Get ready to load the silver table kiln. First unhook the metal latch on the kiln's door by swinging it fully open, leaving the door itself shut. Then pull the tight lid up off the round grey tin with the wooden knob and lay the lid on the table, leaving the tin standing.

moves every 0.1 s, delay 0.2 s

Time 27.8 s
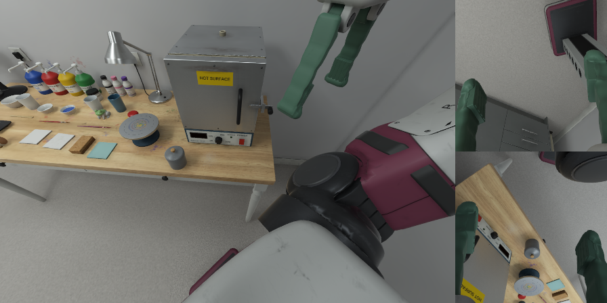C551 R528530299500600500423500437100e583498287 L408558229500600500577500563100e414500170

hold
R498503503498503500500
R495509507495507499500
R493514511491510498500
R491518513489512498500
R490520514488514498500
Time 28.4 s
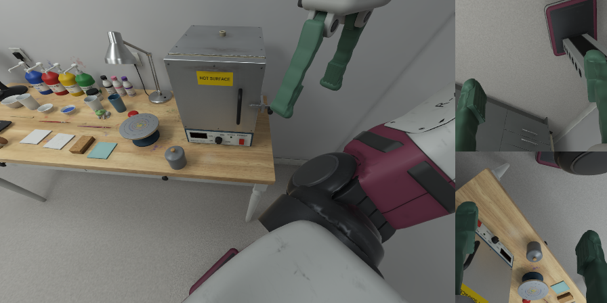C551 R526535303501599490416496446100e581498292 L408558229500600500577500563100e414500170

R490520513488514498500
R490519511488513500500
R490518510488513501495
R490518511488514501500
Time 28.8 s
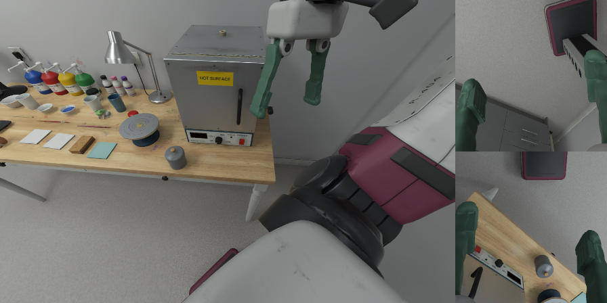C551 R522544308499596471407489466100e577500300 L408558229500600500577500563100e414500169

R490518511488513502493
R490517512489513503500
R490516512489514503500
R490515512488514503500
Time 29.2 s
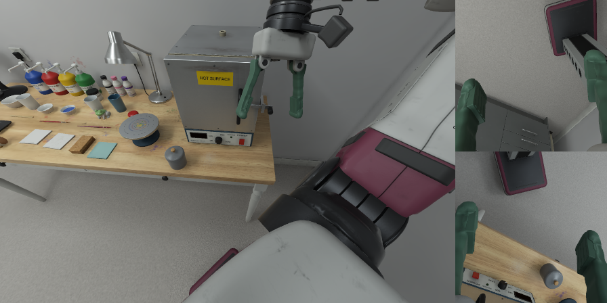C551 R517551313489588455402482489100e576505308 L408558229500600500577500563100e414500169

R491515512489514503490
R492515512489514502500
R492514512489514502497
R492514513490515502500
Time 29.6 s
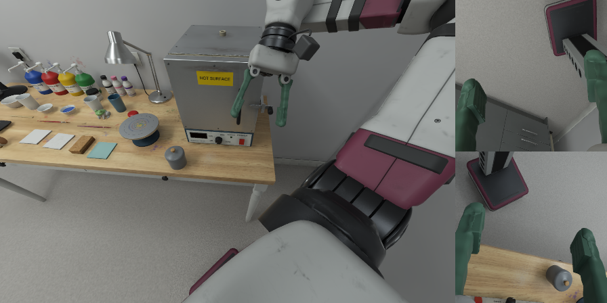C551 R514557318477580444403479510088e576510314 L408558229500600500577500563100e414500169

R492515513490515502500
R493515513490515502500
R493515512491515501495
R493515512491516501500
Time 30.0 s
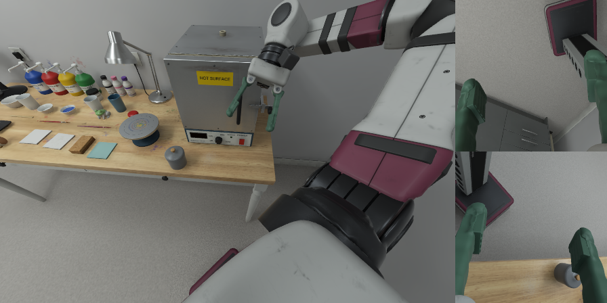C551 R511564324461569439409480535086e575513317 L408558229500600500577500563100e414500169

R492515511491516501497
R492515511491516500500
R492516510492516500497
R491516510492517500500
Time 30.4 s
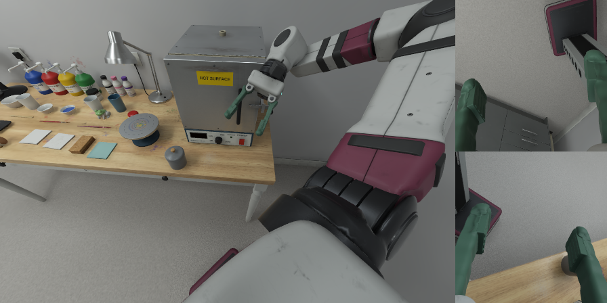C551 R507571329446560441420486559079e575516319 L408558229500600500577500563100e414500170

R491515510492517500500
R491515510493517500500
R492515509494517501496
R493514509494518501500
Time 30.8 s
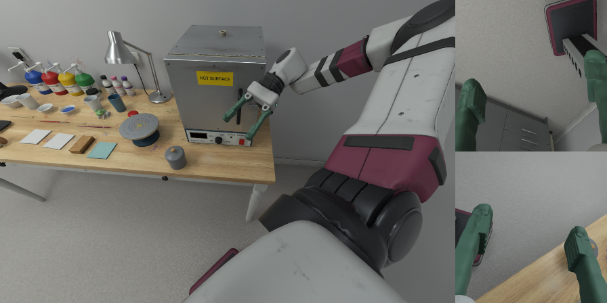C551 R504578333432553449438494578076e576519320 L408558229500600500577500563100e414500169

R494513510495518501497
R495513511495518501500
R496513511495518501500
R497512511496518501500
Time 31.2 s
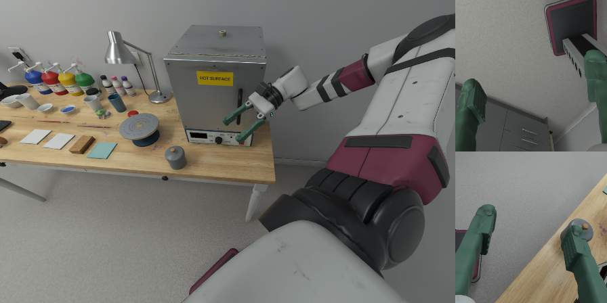C551 R501584337419548465461501592069e580524319 L408558229500600500577500563100e414500170

R499512511497518501496
R501511512497518501500
R502511512496518501500
R503511511496518501500
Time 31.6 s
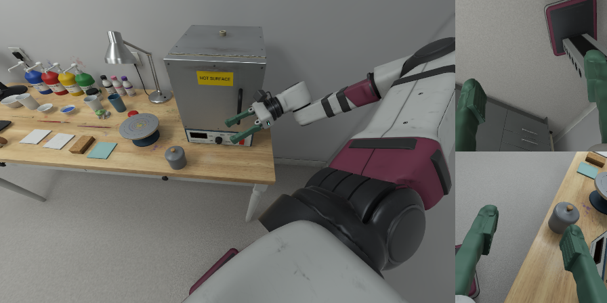C551 R501589343411544488491507599065e588531316 L408558229500600500577500563100e414500170

R504511511497518501496
R504510511497518502500
R505510510496518502500
R505510509496518502500
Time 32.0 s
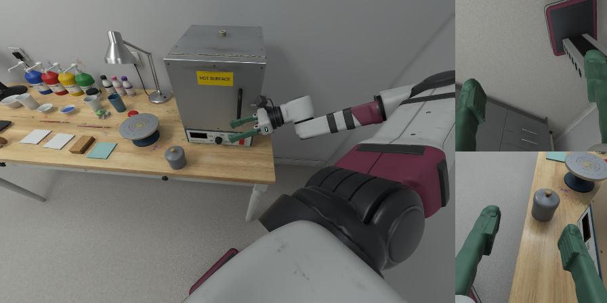C551 R502593347410542508514512598061e595542310 L408558229500600500577500563100e414500170

R505509510497518503496
R506509509497518504500
R505508509496517504497
R505508509496517504500
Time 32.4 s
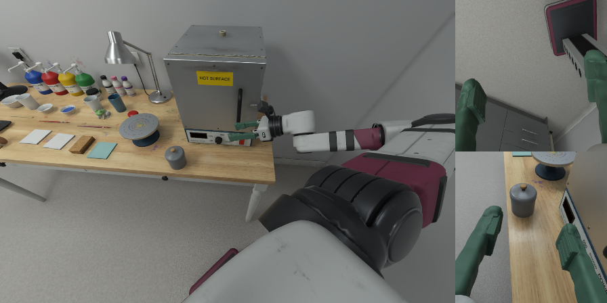C551 R505598352413538533542520588056e601560300 L408558229500600500577500563100e414500170

R505507508496517505500
R505506508496518506500
R505505508497517506496
R506504509497517506500
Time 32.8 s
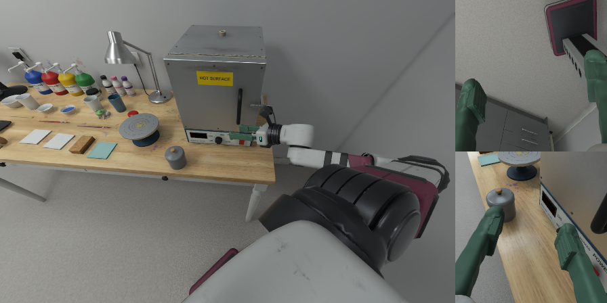C551 R507601355420534550559528575054e599579290 L408558229500600500577500563100e414500170

R507503509497517506500
R509503508498517506500
R510503508498517507500
R512502508499517507500
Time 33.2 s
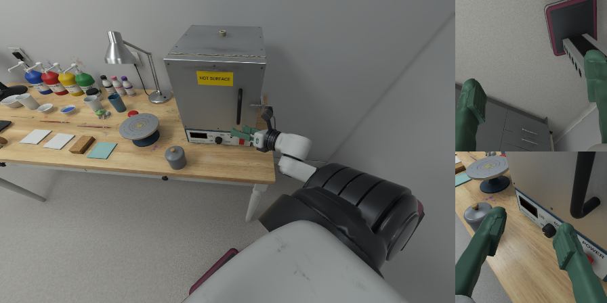C551 R510602359433530568574537557050e591596280 L408558229500600500577500563100e414500170

R513501508499517507500
R515499507500518506500
R517498507502518506500
R518497506503517506500
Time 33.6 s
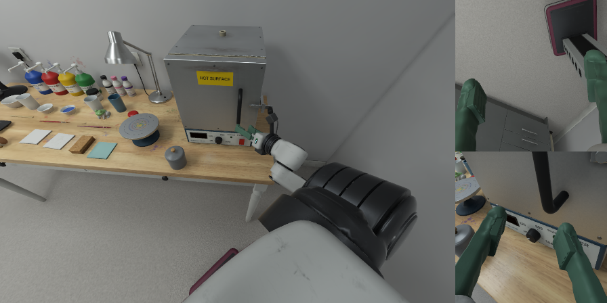C551 R516603362450524583582546535050e582607273 L408558229500600500577500563100e414500170

R519496504503517506500
R520495503504517507500
R520494502505517507500
R520493501506516507500
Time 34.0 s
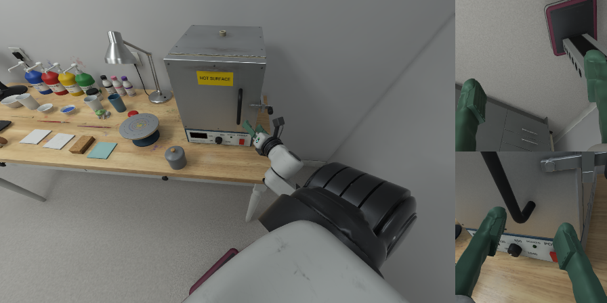C551 R524601364471516594583553516050e575611267 L408558229500600500577500563100e414500170

R520493501506516508500
R520494500505516509500
R520494499505515509500
R518494498505513509500
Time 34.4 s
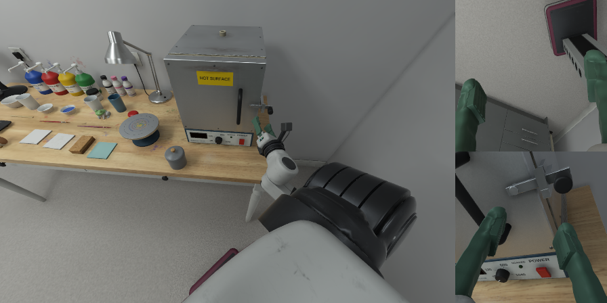C551 R533598364494506600579562501050e572613265 L408558229500600500577500563100e414500170

R515495497505511508500
R510496498503508505500
R504498499501504502500
hold
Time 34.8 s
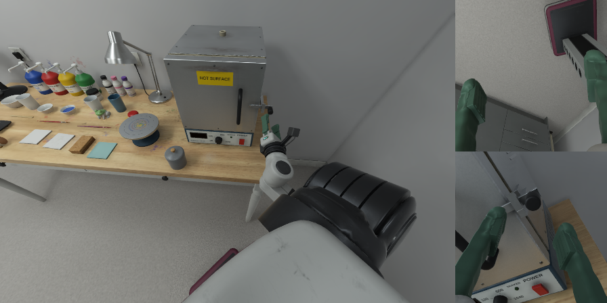C551 R539596363510500600571570493050e570614265 L408558229500600500577500563100e414500170

hold
R500500503500500500492
R501500513
R502499523500500500490
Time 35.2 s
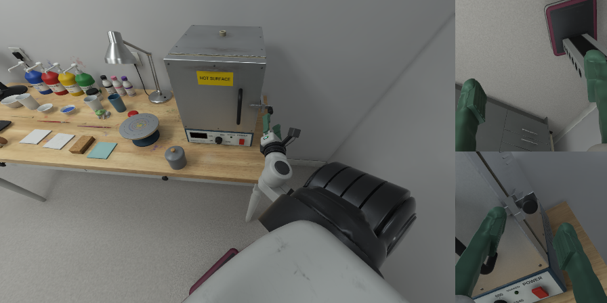C551 R540596363511500599570571492050e570614265 L408558229500600500577500563100e414500170

R503499528
R503500527
R502499522
R501499515500500500478
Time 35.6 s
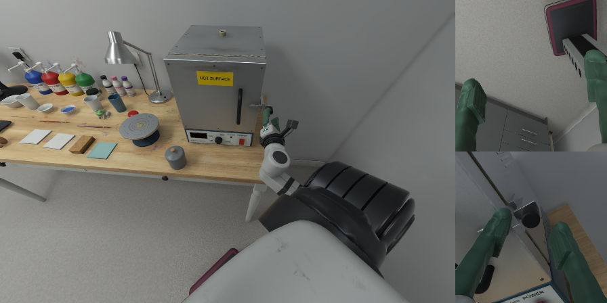C551 R541595374511500599570571492040e574611277 L408558229500600500577500563100e414500169

R501499510
R501499507
hold
R500500501
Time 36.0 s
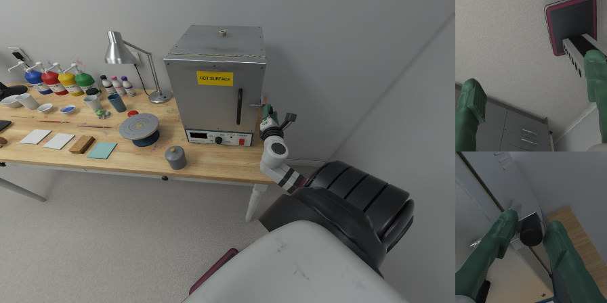C551 R541595380511500599570571492020e575610283 L408558229500600500577500563100e414500170

R500500501500500500497
R500501501500500500497
R500500501
R500496501
R499490501
R497485501
R495482502
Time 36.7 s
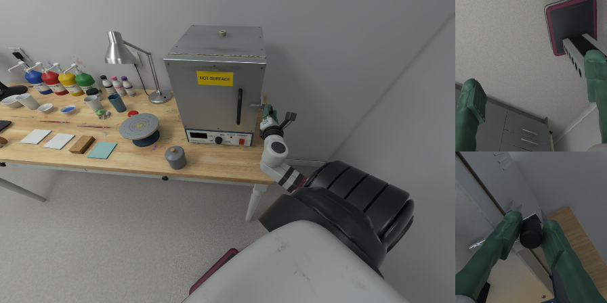C551 R541594380511500599571570492020e576609284 L408558229500600500577500563100e414500170

R491480502500499500506
R487479502
R483480503
R480482503
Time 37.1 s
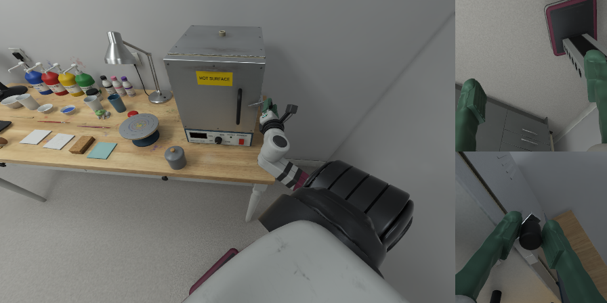C551 R539586380510500599571570493021e573609289 L408558229500600500577500563100e413500170

R478485503
R477489503500500501500
R478493503
R480496503
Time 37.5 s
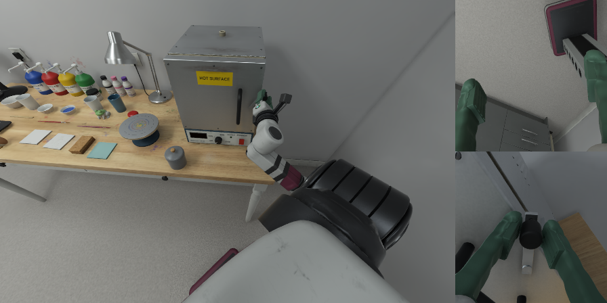C551 R531579381510500599571570493021e560614295 L408558229500600500577500563100e413500170

R484498503
R487499502
R493500502
hold
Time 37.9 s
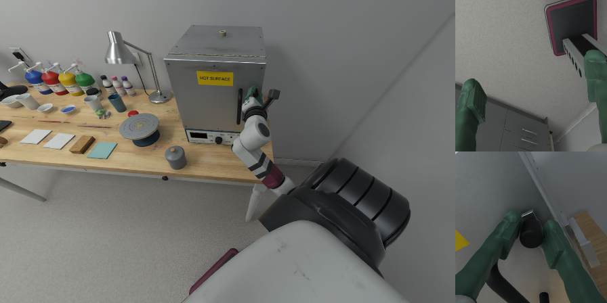C551 R523577382511500599570571492020e549617296 L408558229500600500577500563100e414500170

hold
hold
R495500501500499500522
hold
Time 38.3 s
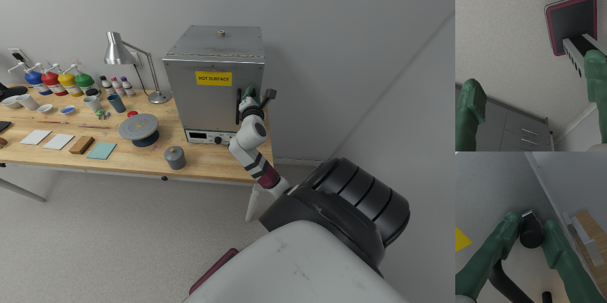C551 R522577382511500599570571492020e547617296 L408558229500600500577500563100e413500170

hold
hold
hold
hold
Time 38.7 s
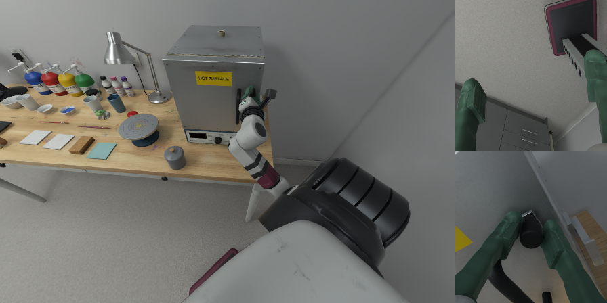C551 R522577382510500599570571492024e547617296 L408558229500600500577500563100e413500169

R502500500
hold
R504500493
R503500480
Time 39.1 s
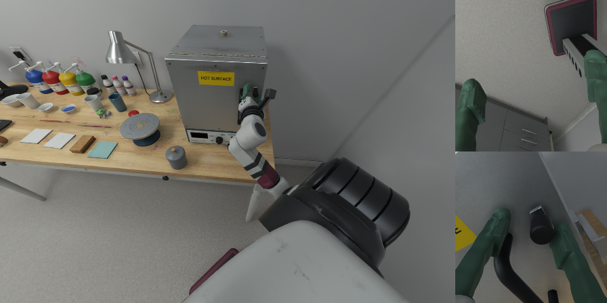C551 R522577382511500599570571492042e548617296 L408558229500600500577500563100e414500170

R499499472500501502500
R493497471498502505500
R490497478496502509500
R488498488494502513500
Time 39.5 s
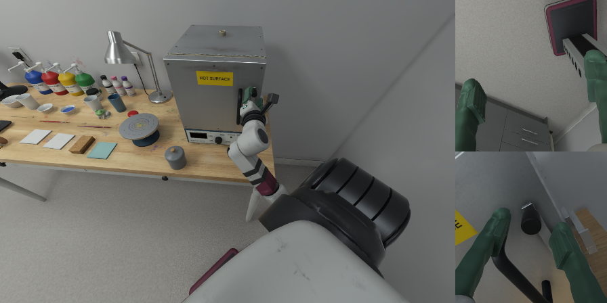C551 R522577373512501599568572491042e539621286 L408558229500600500578500563100e414499170

R487499495492501515500
R484500498490500515500
R481501498490499515500
R477502497490497514500
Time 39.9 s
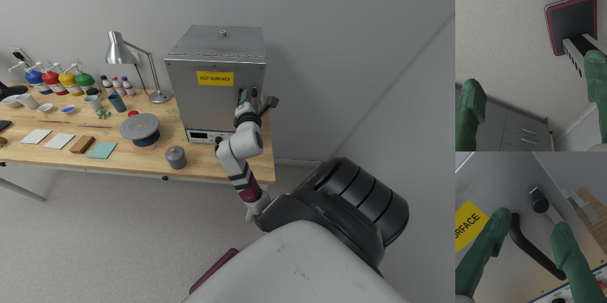C551 R516576368512516598551584480042e524619288 L408558229500600500577500563100e414500170

R473504498489496513500
R470506499488495512500
R468510502486494510503
R466515506485494509500
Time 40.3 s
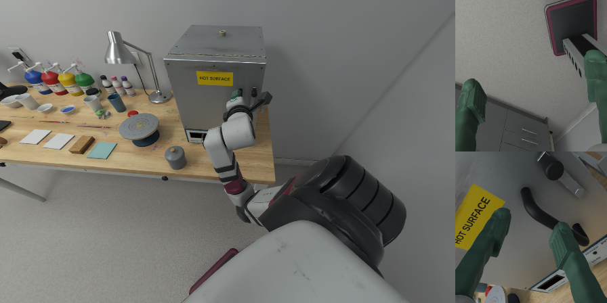C551 R506578368503531595536588470042e512615293 L408558229500600500577500563100e414500170

R464520509485495507504
R463524510484496505500
R462527508483497504503
R462528506482497503500
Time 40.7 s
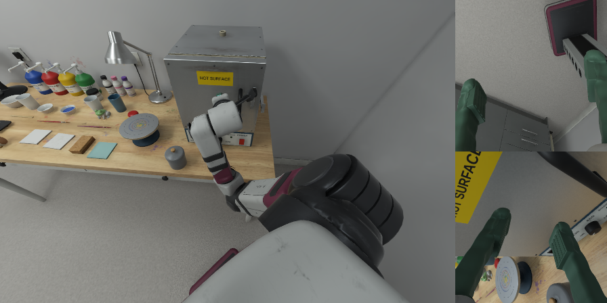C551 R488586371490553584528583451046e506610299 L408558229500600500577500563100e414500169

R462529504482497503500
R464529503483498503500
R467528501483498503500
R470526500482498503503
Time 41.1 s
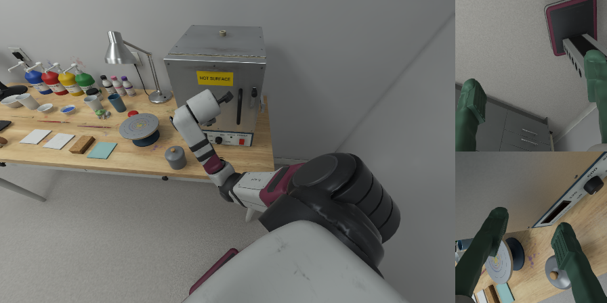C551 R474597373486571569526570434047e501605304 L408558229500600500577500563100e414500170

R472525499482499503500
R475525498483499503500
R476524496483500503500
R477522494482501503500
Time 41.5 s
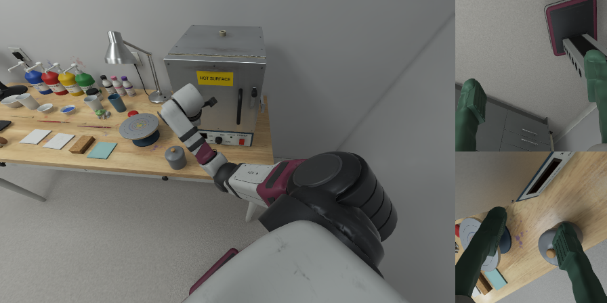C551 R461609373482586548525551418050e498599310 L408558229500600500577500563100e414500170

R478521492482501503500
R479520491483501503500
R480518490483502503500
R482517488483503503500
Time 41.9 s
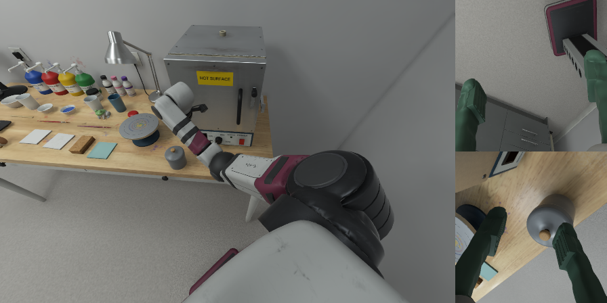C551 R451619370479595523523528407050e495593314 L408558229500600500577500563100e414500170

R485514488485503503500
R488510490487503503500
R493506493491502502500
hold
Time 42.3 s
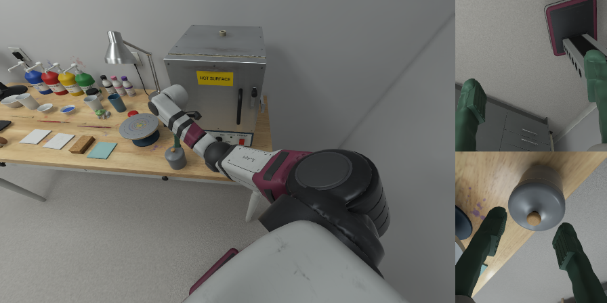C551 R443626365476597501518505402050e493586318 L408558229500600500577500563100e414500169

R500500500
hold
hold
R490508499500500500497
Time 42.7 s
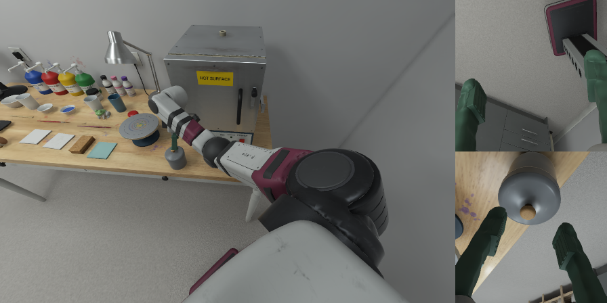C551 R442627364475597496517500401050e492586318 L408558229500600500577500563100e414500170

R482516498500500500496
R484520498
R489522499
R494519500
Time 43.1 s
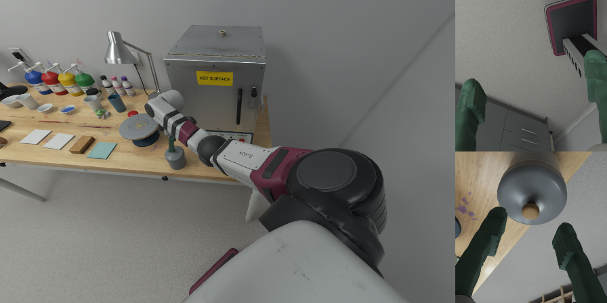C551 R436634363475597495517500401046e488582317 L408558229500600500577500563100e414500170

R498514500500501501460
R499509500500501501460
R500507500501500500460
R499503500501500500466
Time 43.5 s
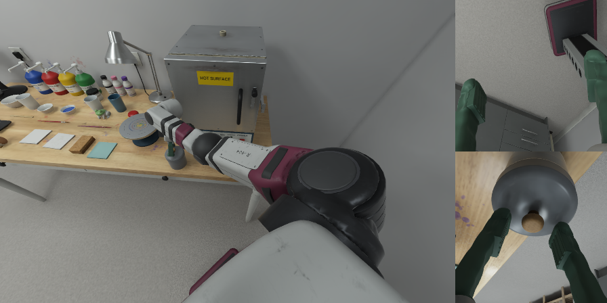C551 R435639363474597496516500401030e486580317 L408558229500600500577500563100e414500170

R499501500500500500500
R500501500
hold
hold
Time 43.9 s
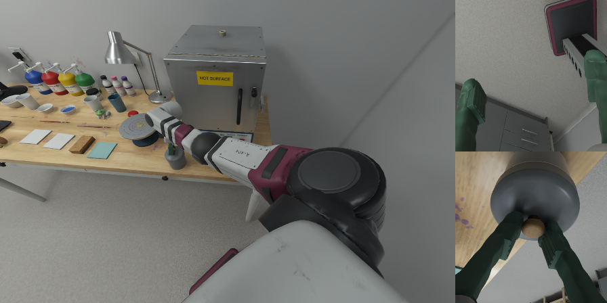C551 R435640363475597496516500401018e486579317 L408558229500600500577500563100e414500170

R500496500
R500490500
R500485500
R501481500
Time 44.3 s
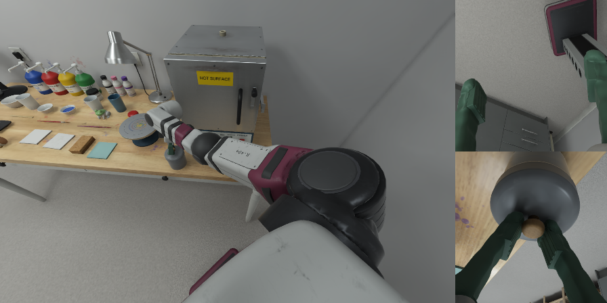C551 R435637363475597496516500401017e486580317 L408558229500600500577500563100e414500170

R501478500
R500480499
R500488500
R500496500
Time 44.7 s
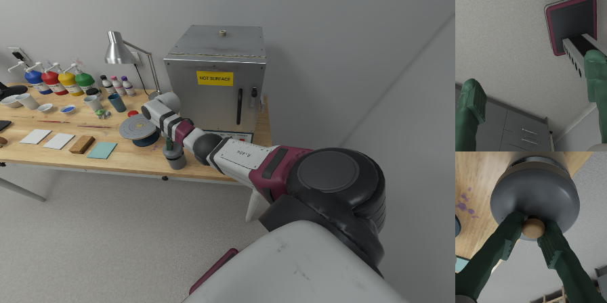C551 R435629363474597496516500401017e487581317 L408558229500600500577500563100e414500170

R500499500
hold
R502499501
R512498503500504500500
R525497507500509500500
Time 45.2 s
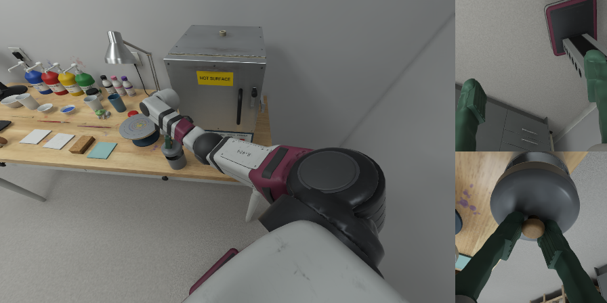C551 R436628364475597496515500401017e488580318 L408558229500600500577500563100e414500170

R537498510500512500500
R544500512500514500500
R545508513499516500500
R542517512499516500500
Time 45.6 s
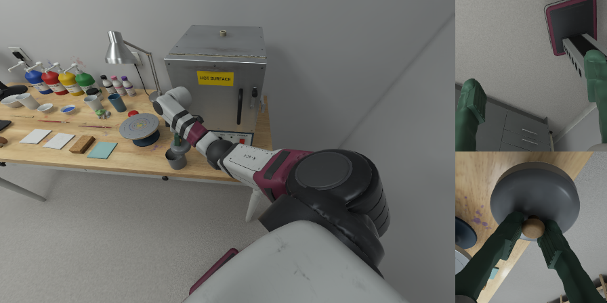C551 R450628367474597501499501400017e499591319 L408558229500600500577500563100e414500170

R532529509500516500500
R523538507500514500500
R513540504500509499500
R506537502
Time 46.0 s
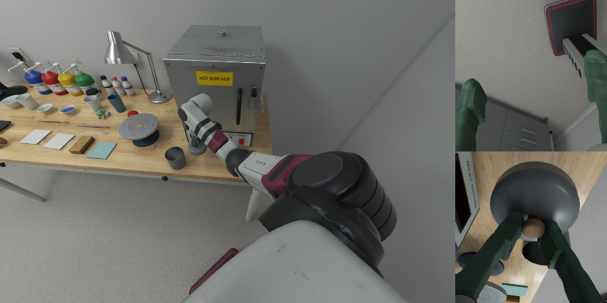C551 R464639371474596506476499403017e510600317 L408558229500600500577500563100e413500169

R502529500
R501521499
R500515500
R500511500
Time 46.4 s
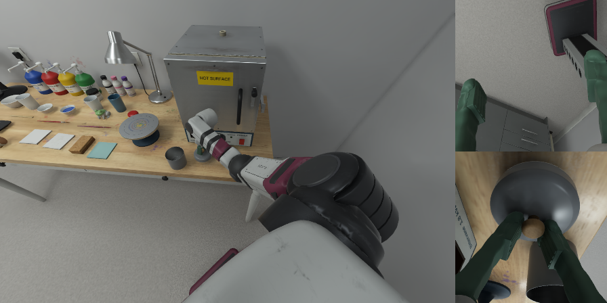C551 R466654372475597507473500404017e511602315 L408558229500600500577500563100e414500169

R500507500
R500505500500500500513
hold
R500499500
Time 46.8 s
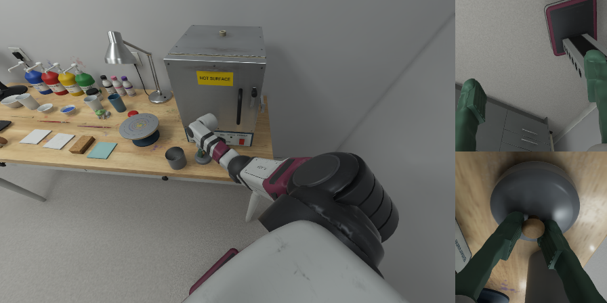C551 R466657372476597507473500404017e510602315 L408558229500600500577500563100e414500170

hold
hold
hold
hold
